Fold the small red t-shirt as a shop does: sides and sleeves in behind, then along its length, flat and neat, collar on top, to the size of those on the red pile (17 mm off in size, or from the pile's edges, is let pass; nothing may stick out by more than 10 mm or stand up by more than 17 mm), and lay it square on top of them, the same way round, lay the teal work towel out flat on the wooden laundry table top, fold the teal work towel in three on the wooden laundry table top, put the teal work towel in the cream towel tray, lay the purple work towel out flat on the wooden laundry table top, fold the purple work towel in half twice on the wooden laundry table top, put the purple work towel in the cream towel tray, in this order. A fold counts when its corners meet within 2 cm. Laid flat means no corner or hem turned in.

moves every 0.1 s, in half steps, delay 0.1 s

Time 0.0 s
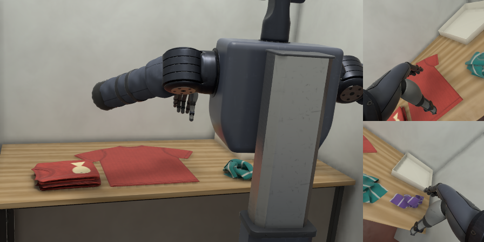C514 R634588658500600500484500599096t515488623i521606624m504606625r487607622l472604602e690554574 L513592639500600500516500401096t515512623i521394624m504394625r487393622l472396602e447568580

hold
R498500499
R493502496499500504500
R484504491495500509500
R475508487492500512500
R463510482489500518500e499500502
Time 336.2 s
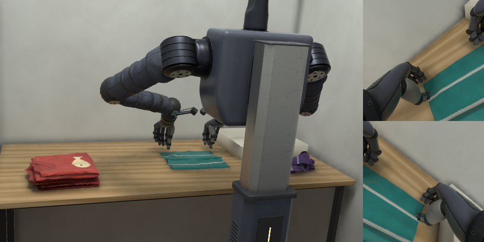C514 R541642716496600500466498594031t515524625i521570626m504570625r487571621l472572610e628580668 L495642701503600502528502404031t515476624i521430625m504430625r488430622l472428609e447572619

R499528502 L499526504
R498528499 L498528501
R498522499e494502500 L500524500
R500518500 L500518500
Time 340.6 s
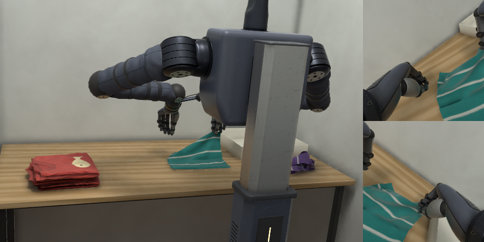C514 R546622702491600504466493594000t514537626i521550626m503552627r487546622l473549609e639575667 L499622687504600509528507404000t515457624i521447626m504451625r488449622l472448609e438566612

R508446471 L508446471502500499500t501497499
R510446472499498502500 L510446472502502499500t500498500i499503499
R509444474501498504500 L509446474502502499500t500498499i500503499
R509444475e511476507 L509444475t500498499e489474501
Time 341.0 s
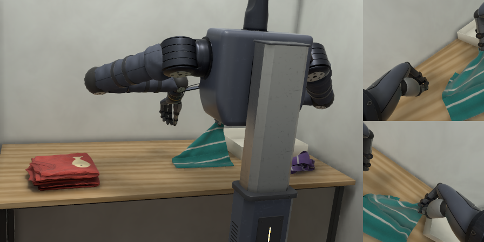C514 R548610696489599505466491594000t514537626i521550626m503552627r487546622l473549609e642572667 L501610681506599511527509404000t515457625i521448626m504450625r488449622l472447609e435562610

R508442479499500502500e505474512 L508442477501500498500t500499499e491472504
R505442481499500502500e503476511 L506442479501500498500t500498499e491474502
R505442481499500502500 L505444481501500498500t500497499i499503499e493476502
R507444481499500502500 L505442483503500497500e495474503
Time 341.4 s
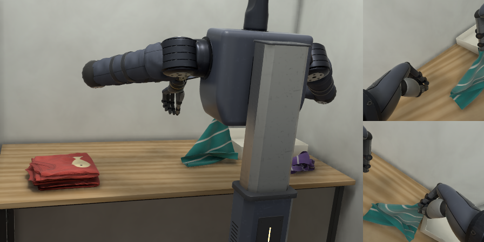C514 R549596690487599506466490594000t514537626i521550626m503552627r487546622l473549609e644566670 L503596675507599512527510404000t515457624i522448626m504450625r488449622l472447609e433556611

R506450485499500502500 L504450485
R505458489499500502500 L503458488
R502470492 L504470493
R501480496 L504482495
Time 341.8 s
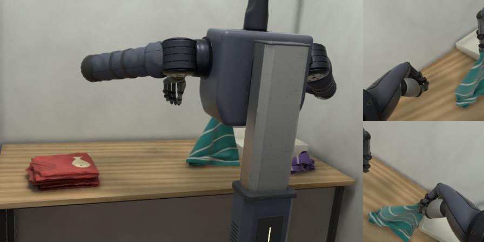C514 R550587688485599506466490594000t514537626i521550626m503552627r487546622l473549609e644563671 L503587673508599514528511405000t514457624i521448626m504450625r488449622l472447609e432552611

R501490498 L501490498
R501496498 L500496500501500498500
hold
hold
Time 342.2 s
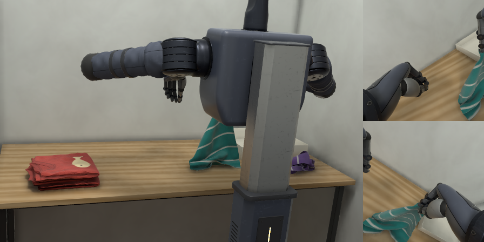C514 R550585687485599505466490594000t514537626i521550626m503552627r487546622l473549609e644562672 L504585673509599514528511404000t514457624i521448626m504450625r488449622l472447609e432551611

hold
hold
hold
hold
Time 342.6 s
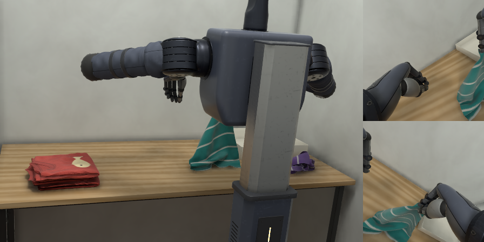C514 R550585687485599505466490594000t514537626i521550626m503552627r487546622l473549609e644562672 L504585673509599514528511404000t514457624i521448626m504450625r488449622l472447609e432551611

hold
R499504504 L501502498t500501500i500499500m500497500r499497500l500497500
R495508509 L501506498t500512501i500489501m500487501r499488501l499490501
R493516517 L501512498499500502500t500522500i500480500m500482501r500483500l499481501
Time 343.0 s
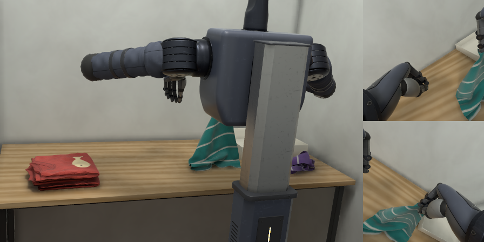C514 R550586688485599505466490594000t514537626i521550626m503552627r487546622l473549609e643563672 L504586672509599514528511405000t514460625i521445626m504446626r487445622l472444610e432552611

R491522525 L501518498t500523500i500484499m500482500r501481500l500480500
R489530532501500498500 L501524496t500515499i500486499m500486499r501488499
R487536540501500496500 L503528497498500501500r500492499l501492499
R484540543501500496500 L503532497t501501500i500496500
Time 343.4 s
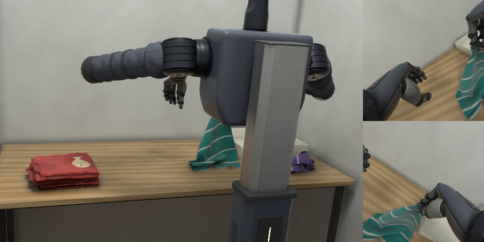C514 R548592695487599506466490594000t514537626i521550626m503552627r487546622l473549609e642565671 L504591672508599513528510404041t514482624i521426626m504426625r488426622l472424610e432554611

R484544543501500496500 L503534497498500501500
R486546544 L501534496
R487544542501500498500e485508502 L501532496e501508496
R487544540e482506504 L502532494498500501500
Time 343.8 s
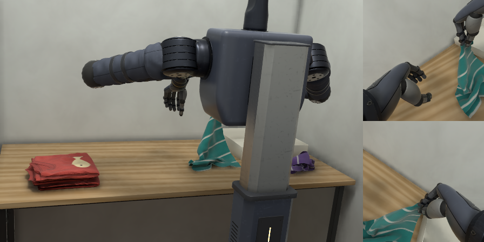C514 R545602705490599505466491593000t514537626i521550626m503552627r487546622l473549609e639568672 L504598671507599512527509404042t515482625i521425626m504425625r488424621l472422609e433557610

R487546540501502498500 L502532494
R487548540 L503534497
R485548539501500498500 L503532497499500502500
R486548538 L501532496498500501500
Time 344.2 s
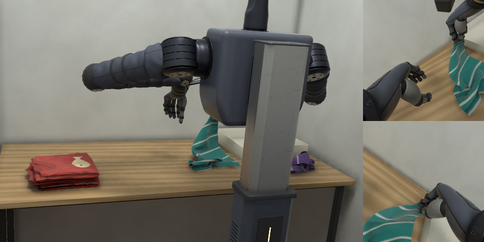C514 R542612713491599505466492594000t514537626i521550626m503552627r487546622l473549609e634571672 L505605670506599510527508404042t515482625i521425626m504425625r488424621l472422609e434561610

R488548538501500498500 L501534496498500501500
R488550538 L502534494
R486552536499500498500 L504532495499500502500
R486552536 L503532497498498501500
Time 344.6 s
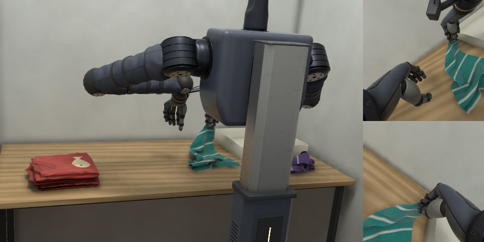C514 R539622721493600505466493594000t514537626i521550626m503552627r487546622l473549609e630573672 L505611669505599509527507404042t515482625i521425626m504425625r488424621l472422609e434563609

R486550536e470510502 L503532497
R489550534501502498500 L501532496498500501500
R489548532 L501530496
R489542524 L501526496e504506501
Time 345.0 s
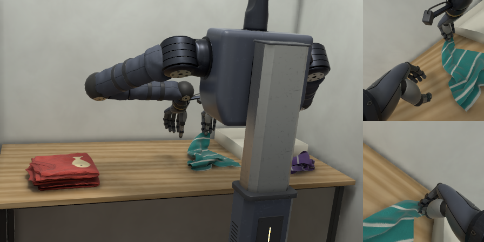C514 R536633728494600504466495594000t514537626i521550626m503552627r487546622l473549609e623576672 L506618668504600507528506404042t515482625i521425626m504425625r488424621l472422609e436567608

R493532519 L501520496
R496522514500500500500 L502512499
R496514507 L501508498
L501504498499500502500
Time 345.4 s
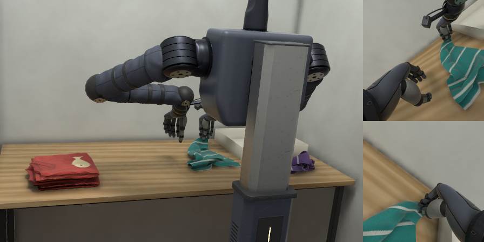C514 R535640732494600503466495594000t514537626i521550626m503552627r487546622l473549609e618578672 L506622668504600507528506404042t515482625i521425626m504425625r488424621l472422609e436568608

R499500502
hold
hold
Rm501494497r500501500
Rt502511496i499499499m501501498r500508501l498506502
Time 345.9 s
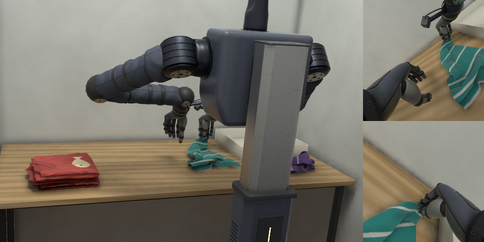C514 R535640733494600504466495594000t514537626i521550626m503552627r487547622l473549609e617579672 L506623668503600507528506404042t515482625i521425626m504425625r488424621l472422609e437569608

Rt501494499i500514502m501513500r499517501l497517502
Rt501483498i500523500m500521499r499526501l499523501
Rt501480499i500524500m500517499r501517500
Rt500486499i500517498m500512499r501509499l501509499
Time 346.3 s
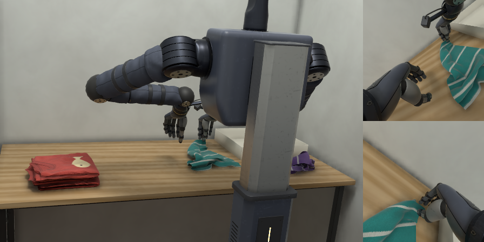C514 R535640733494600504466495594031t515524624i521569627m504571625r487570623l471571611e617579672 L506623668503600507528506404042t515482625i521425626m504425625r488424621l472422609e437569608

Rt500494500i500507499m500505500r501505499l502507499
hold
hold
hold
